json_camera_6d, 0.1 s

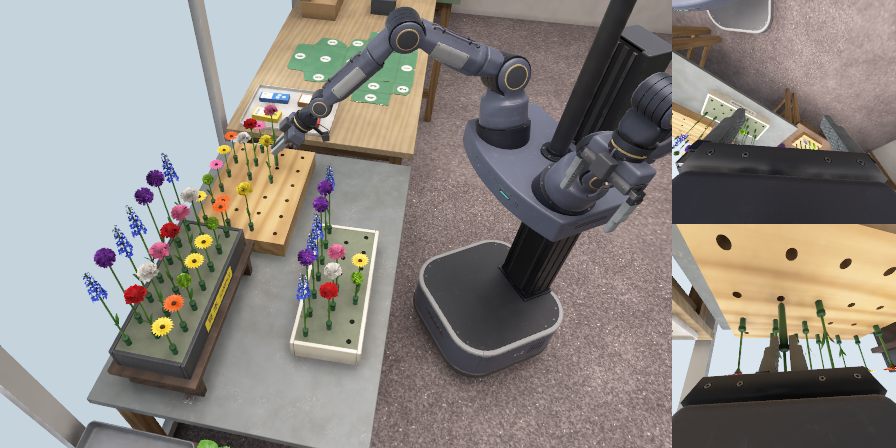R -192 -237 1581, -67 52 53, 6 75 -66, 14. L 476 -39 942, -18 70 69, 37 70 -61, 110. Base. Camera 1914, 1 -66 -75
{"right": {"position": [-0.192, -0.237, 1.581], "rotation": [0.738, 0.409, 0.537, 0.064, 0.750, -0.658], "gripper": 0.014}, "left": {"position": [0.476, -0.039, 0.942], "rotation": [0.910, -0.146, 0.387, 0.372, 0.700, -0.610], "gripper": 0.110}, "base": [0.000, 0.000, 0.000]}

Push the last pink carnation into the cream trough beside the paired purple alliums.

{"right": {"position": [-0.191, -0.240, 1.575], "rotation": [0.736, 0.410, 0.538, 0.064, 0.750, -0.658], "gripper": 0.013}, "left": {"position": [0.476, -0.039, 0.942], "rotation": [0.910, -0.147, 0.387, 0.372, 0.700, -0.610], "gripper": 0.110}, "base": [0.000, 0.000, 0.000]}
